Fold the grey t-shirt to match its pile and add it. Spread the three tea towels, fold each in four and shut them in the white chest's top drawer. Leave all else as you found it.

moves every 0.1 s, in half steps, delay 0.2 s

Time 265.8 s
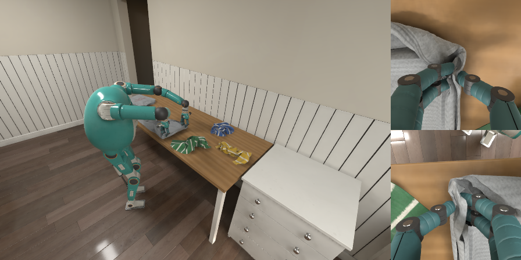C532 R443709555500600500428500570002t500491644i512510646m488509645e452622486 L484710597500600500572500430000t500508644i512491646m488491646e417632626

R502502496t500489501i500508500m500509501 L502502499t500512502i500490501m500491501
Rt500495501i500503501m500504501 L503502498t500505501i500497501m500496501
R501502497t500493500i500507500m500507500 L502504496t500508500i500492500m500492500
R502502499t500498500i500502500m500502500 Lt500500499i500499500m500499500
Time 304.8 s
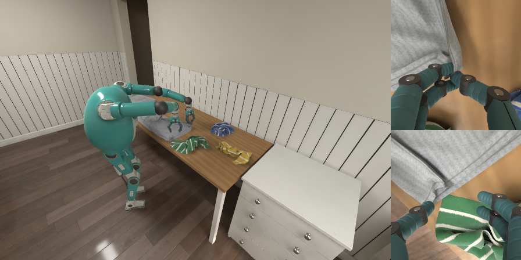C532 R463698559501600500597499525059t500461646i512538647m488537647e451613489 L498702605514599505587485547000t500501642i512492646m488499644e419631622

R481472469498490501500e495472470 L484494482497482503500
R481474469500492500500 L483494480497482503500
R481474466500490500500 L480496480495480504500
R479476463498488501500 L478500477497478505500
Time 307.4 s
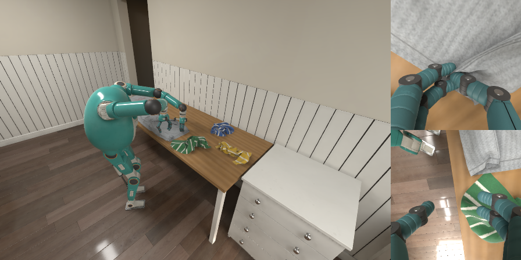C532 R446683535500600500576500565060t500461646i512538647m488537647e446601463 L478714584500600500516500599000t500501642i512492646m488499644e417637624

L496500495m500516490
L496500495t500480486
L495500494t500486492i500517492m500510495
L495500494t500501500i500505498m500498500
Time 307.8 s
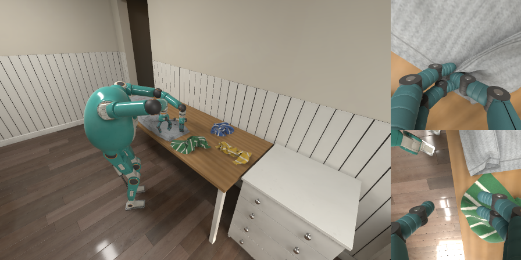C532 R446683535500600500576500565060t500461646i512538647m488537647e446601463 L478714584500600500516500599000t500501642i512492646m488500644e417637624

L496500495t500514504i500494501m500486503
L498500494t500512504i500496501m500490503
L499500493t500520504i500488500m500485502
L498500491t500507501i500495500m500495501
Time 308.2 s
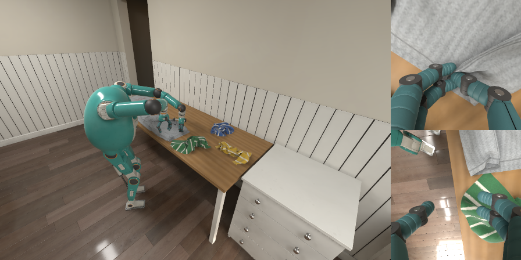C532 R446683535500600500576500565060t500461646i512538647m488537647e446601463 L477714582500600500516500599000t500507644i512490646m488493645e417637624

L499500493t500510500i500490500m500489500
L501500492t500502500i500497500m500496500
L501500492t500507500i500492500m500491500
L500500494t500503500i500497500m500496500
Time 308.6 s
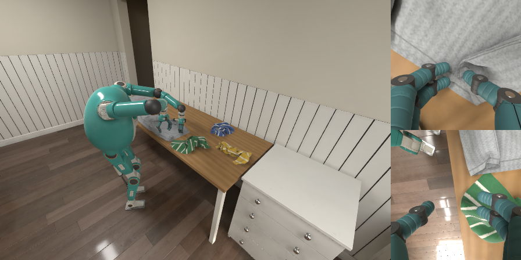C532 R446683535500600500576500565060t500461646i512538647m488537647e446601463 L476714581500600500516500599019t500519646i512483647m488484647e417637623

L502500496t500506500i500494500m500493500
hold
L500500497
Li500498500
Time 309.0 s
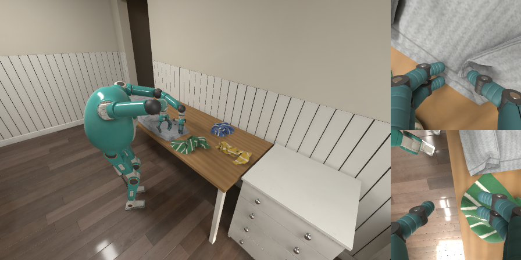C532 R446683535500600500576500565060t500461646i512538647m488537647e446601463 L477714580500600500516500599032t500525646i512477647m488476647e418637622

hold
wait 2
Rt500495500i500505500m500506500 L497498487
R499500498t500496500i500504500m500504500e498492501 L496496474
Rt500490500i500510500m500511500 L495492473
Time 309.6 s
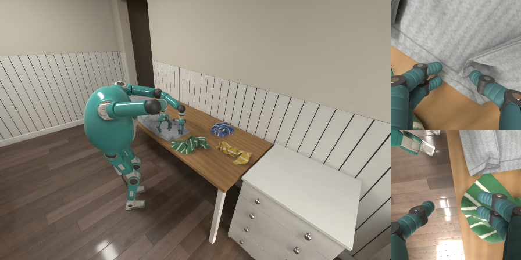C532 R446683535500600500576500565060t500461646i512538647m488537647e446601463 L477714579500600500516500599038t500528646i512473647m488473647e418637622

Rt500497500i500504500m500504500 L495486478
R501500502t500490500i500510500m500510500 L494468487
R503500503t500496500i500504500m500504500 L492452494
R503500503t500490499i500510499m500510499 L492444499
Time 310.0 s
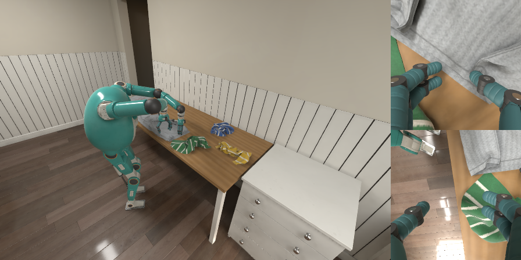C532 R446683535500600500576500565075t500453646i512546647m488546647e446600464 L475711574500600500516500599038t500528646i512473647m488473647e419635620

R504500505t500496499i500504499m500504499 L493446501t500502500i500498500m500498500
R505500506t500492500i500508500m500508500 L493460504500502500500
R505500506500498500500t500498500i500502500m500502500 L492474507500504500500t500503500i500497500m500497500
R504502507t500494500i500506500m500506500 L488482513498506501500t500504500i500496500m500497500
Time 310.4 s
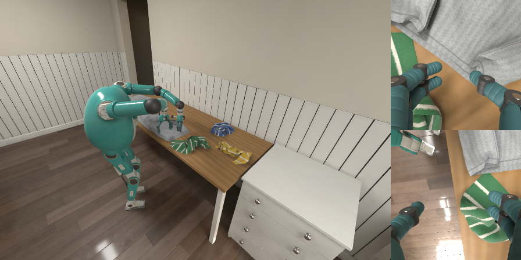C532 R446683536500600500576500565092t500445645i512554647m488554647e447600464 L474700573500600500516500599040t500529646i512472647m488472647e419629623

R506502510500498500500t500498500i500502500m500502500 L485484516498508501500m500497500
R507502515500498500500t500495500i500505500m500505500 L483486523500510500500t500505500i500495500m500495500
R507502515500498500500t500498500i500502500m500503500 L478488527500510500500t500503500i500497500m500497500
R509504516500498500500t500496500i500504500m500504500 L474488531500508500500t500505500i500495500m500494500
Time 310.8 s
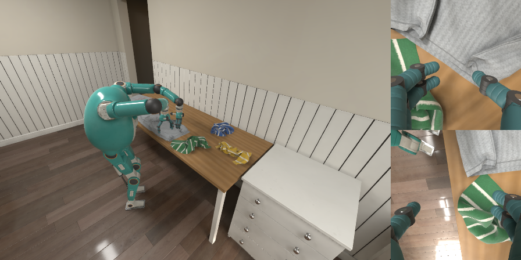C532 R448683538500600500575500567102t500440645i512559647m488559647e447601467 L471696576500600499521501598047t500533646i512468647m488469647e417627629

R510504518500498500500 L471488533500508500500m500496500
R510504521500498500500t500496500i500504499m500504499 L469490537501508502500t500506500i500494500m500494500
R510504521502498499500 L467490541501508502500t500503500i500497500m500497500
R510506523502498499500t500497500i500503500m500503500 L466490543500508500500t500506500i500494500m500494500
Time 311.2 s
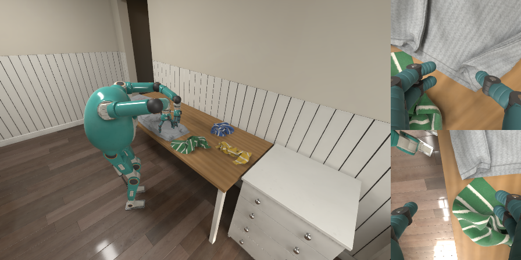C532 R449684541500600500574500567109t500436645i512562647m488562647e448602469 L466693582500600499527501596056t500537646i512464647m488464647e414625636

R511506525500498500500i500503500m500503500 L461492544500508500500t500504500i500496500m500496500
R511506525t500498500i500503500m500503500 L460494545500508500500t500506500i500493500m500493500
R512506524500496500500t500498500i500503500 L461494547500510500500i500496500m500496500
R511506525t500498500m500502500 L461494547500510500500t500506500i500494500m500494500
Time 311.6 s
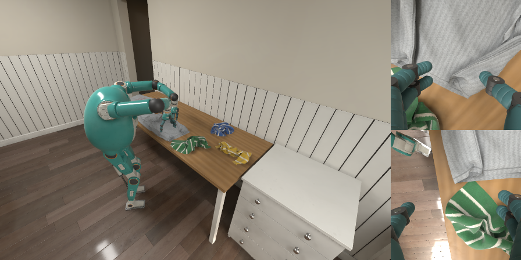C532 R451685546500600500573500569117t500432645i512566647m488566646e449604474 L458691591500600500533500594067t500543646i512459647m488459647e408623646

R511506525t500497500i500502500m500503500 L458494546501508502500
R511506525500498500500i500502500 L458494546501508502500t500506500i500494500m500494500
R511508525t500497500i500502500m500502500 L460496545500508500500
R511508525502498499500i500502500m500502500 L461498544500508500500t500506500i500494500m500494500
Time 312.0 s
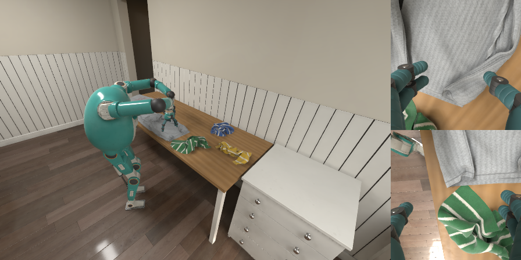C532 R454686551500600500572500570123t500430645i512569646m488569646e450605479 L449690602500600500539500592079t500549646i512453647m488453647e399621656

R511508525t500497500i500503500m500503500 L460498542500508500500t500503500i500497500m500497500
R510508523500498500500 L460498540500508500500t500506500i500494500m500494500
R510508523 L463500537500510500500t500503500i500497500m500497500
R510508521500498500500 L465502536501510502500t500504500i500495500m500495500
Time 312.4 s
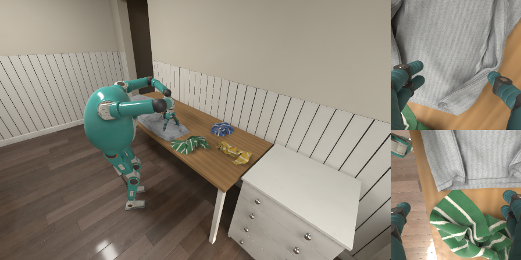C532 R456688557500600500571500571126t500426645i512573646m488573646e451608484 L441689611500600500545500589091t500555646i512447647m488447647e389620665

R510510521 L465502533501510502500t500503499
R507510520e498502525 L465502530500510500500
R507510520 L462504530500510500500t500502500i500498500m500498500
R508510522 L461506528500508500500m500498499
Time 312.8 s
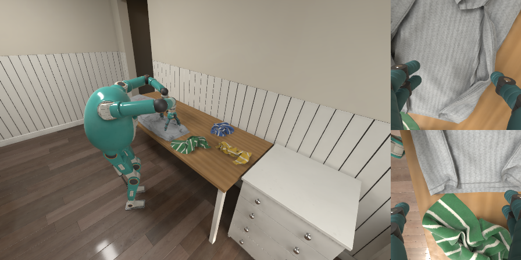C532 R458690562500600500570500572126t500425645i512574646m488574646e451610491 L432690620500600500552500585100t500559646i512442647m488442647e377618672

R510516521 L460510527498508501500t500502500i500498499
R510514521 L460510527500510500500
R508514522 L460512527500510500500i500498500m500498500
R505516522 L458514525501510502500t500501500
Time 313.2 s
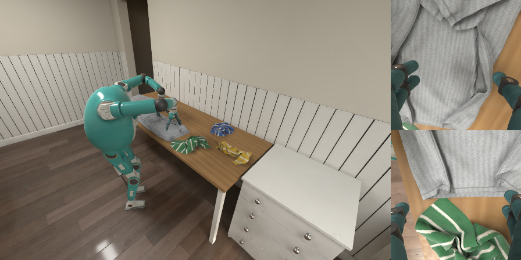C532 R460693567500600500570500572126t500425645i512574646m488574646e450612496 L423691626500600499558500582104t500561646i512440647m488440646e367616676

R507516520 L457514524501510502500t500501500i500498500
R507516520 L459516522500510500500t500501500
R507516520 L459516522500510500500t500501500m500499500
R506516519 L460516521500508500500t500501500
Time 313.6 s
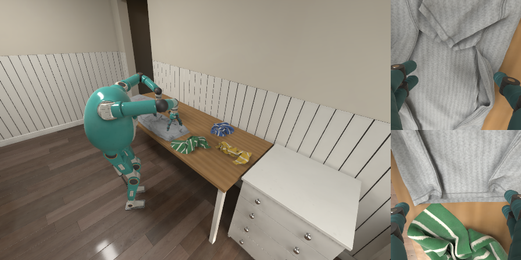C532 R461696571500600500570500572126t500425645i512574646m488574646e450615500 L415693630500600500563500578107t500563645i512438647m488438647e360615677

R507514518 L466514519500508500500
R506512513 L475512514500506500500
R504508507 L481508508500504500500
R501504504 L490504503
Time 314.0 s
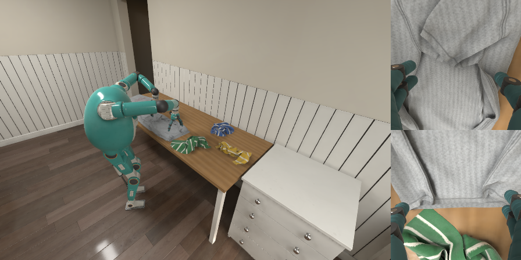C532 R463700575500600500570500572126t500425645i512574646m488574646e449619505 L406697635500600500569500573109t500564645i512438646m488437647e350613679

hold
L500500500
hold
Lt500503500i500497500m500497500
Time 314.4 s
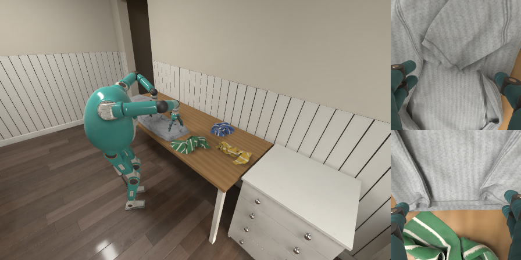C532 R463700576500600500570500572126t500425645i512574646m488574646e449619506 L404698636500600500569500572109t500564645i512438646m488437647e349612679

R500506500 L497508503
R500512500 L493518504t500503500i500497500m500497500
R500520500 L490530506t500505500i500495500m500495500
R500526503 L490536506t500503500i500497500m500497500
R500532503 L491540505t500507500i500493500m500493500
R500534500 L494538502
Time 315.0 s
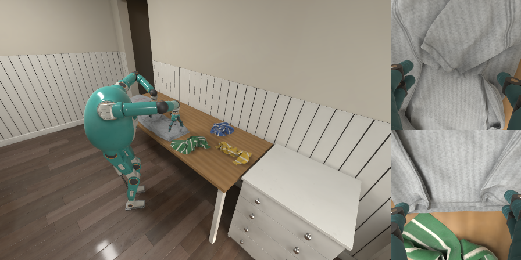C532 R463703576500600500570500572126t500425645i512574646m488574646e449621506 L403701637500600500569500572118t500568645i512433646m488433646e348613679

R502536499 L497538500
R500536500 L500538500
R498532501e497512508 L500528500e513510500
R500522500 L500518500
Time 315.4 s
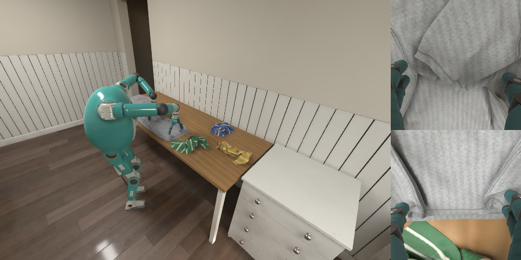C532 R463711576500600500570500572126t500425645i512574646m488574646e448627507 L401711637500600500569500572126t500575645i512426646m488426646e350619680

L500508500
R500504500
hold
hold
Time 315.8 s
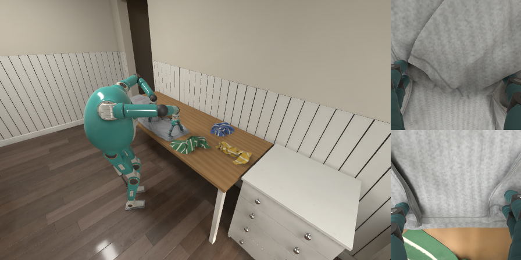C532 R463715577500600500570500572126t500425645i512574646m488574646e448628508 L401715637500600500569500572126t500575645i512426646m488426646e351619679

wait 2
L500502500
R500502500
R500504500 L500504500
R500506500 L500504500
R500506500 L500504500
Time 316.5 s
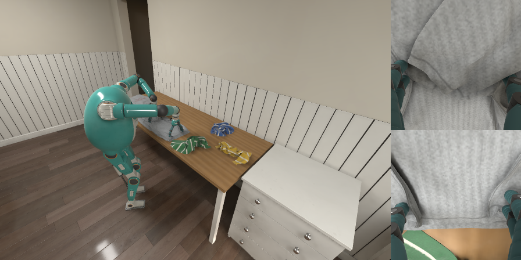C532 R463715577500600500570500572126t500425645i512574646m488574646e448628508 L401715637500600500569500572126t500575645i512426646m488426646e351619679

R500504500 L500504500
R500504500 L500504500
R500504500 L500504500
L500504500
